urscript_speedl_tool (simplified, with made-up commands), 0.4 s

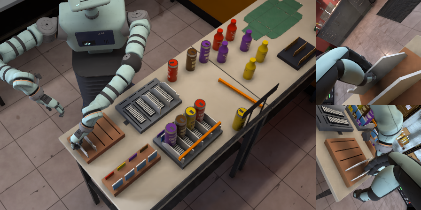R -451 1329 876, 0 100 0, 90 0 -43, 46, tips 13 10 104, 20 68 105, 5 69 105. L -354 1447 774, 0 100 0, 74 0 67, 0, tips 13 -35 104, 18 -47 105, 4 -47 105. Base. Camera 1511, 0 82 57, 100 0 0

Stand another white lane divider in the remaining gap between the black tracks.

right: speedl(in_tool([0.000, 0.000, 0.000, 0.00, 0.00, 0.00]), a=5)
right: rq_move(108)
right: set_thumb([0.000, 0.000, 0.000])
right: set_index([0.000, 0.000, 0.000])
right: set_middle([0.000, 0.000, 0.000])
left: speedl(in_tool([0.000, 0.005, -0.090, 0.00, 0.00, 0.00]), a=5)
left: rq_move(255)
left: set_thumb([-0.001, -0.003, -0.002])
left: set_index([-0.003, 0.003, -0.002])
left: set_middle([0.000, 0.000, 0.000])
set_base([0.000, 0.000, 0.000])
